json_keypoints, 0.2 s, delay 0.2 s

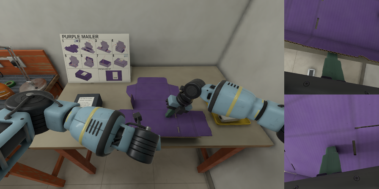R 531 -135 16, 0 39 -92, 0 -92 -39, 0. L 377 -6 52, 41 -2 -91, 0 -100 2, 0. Base. Head 0 47. Camera 170 0 557, 68 0 -73, 0 -100 0
{"right": {"points": [531.5, -181.0, 126.4, 531.3, -125.5, 19.5, 531.4, -144.0, 11.8]}, "left": {"points": [327.2, -3.7, 161.6, 376.7, -15.7, 52.5, 376.7, 4.3, 52.1]}, "base": [0.0, 0.0, 0.000], "head": [0.000, 0.819]}

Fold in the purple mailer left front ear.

{"right": {"points": [531.1, -180.9, 117.3, 530.1, -126.3, 10.0, 530.1, -144.9, 2.4]}, "left": {"points": [325.8, 77.7, 142.4, 372.0, 66.7, 31.7, 372.0, 86.7, 31.5]}}
